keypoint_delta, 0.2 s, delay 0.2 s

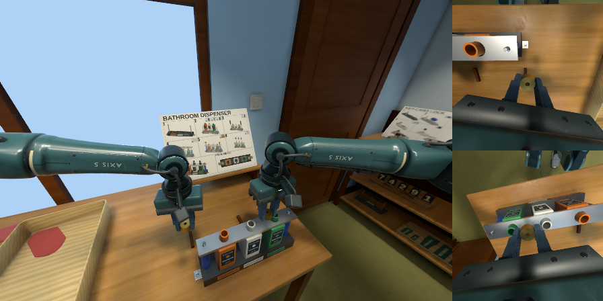R 118 356 301, 0 100 1, -92 0 -40, 28. L -115 382 284, 1 100 0, -99 1 -14, 28. Base. Camera 546, 0 46 89, 100 0 0

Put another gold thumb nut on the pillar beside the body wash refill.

R581506540475501489526501512 L551483465528500496473501500 B500500500
